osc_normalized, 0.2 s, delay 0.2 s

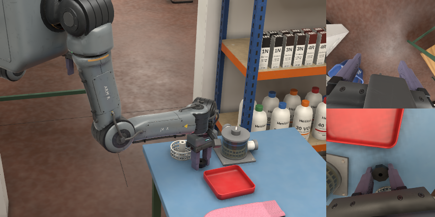R 424 -352 14, 0 0 -100, -96 27 0, 37. L 515 312 110, 0 0 -100, 0 -100 0, 94. Base. Camera -740 -1063 975, 70 52 -49, 61 -79 2

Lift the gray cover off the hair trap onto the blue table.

[0.003, 0.003, 0.043, 0.000, 0.000, 0.000, -0.07, 0.000, 0.000, 0.000, 0.000, 0.000, 0.000, -1.00, 0.000, 0.000, 0.000]
